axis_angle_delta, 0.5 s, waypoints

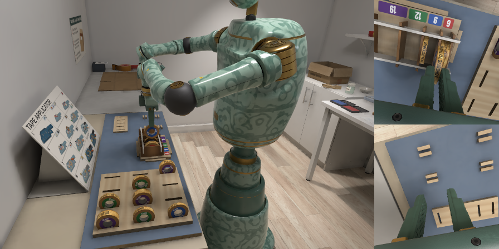R 431 -364 176, -1 -1 -100, -4 100 -1, 30. L 421 14 168, 0 1 -100, -5 100 1, 8. Base. Camera 448 948 602, -16 -89 -43, -99 17 4

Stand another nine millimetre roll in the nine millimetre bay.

right position: 0.0 0.0 0.0
left position: 0.3 -1.3 -0.4; rotation: -0.81 -0.59 0.03 0.5; gripper: 0.8
base: 0.0 0.0 0.0
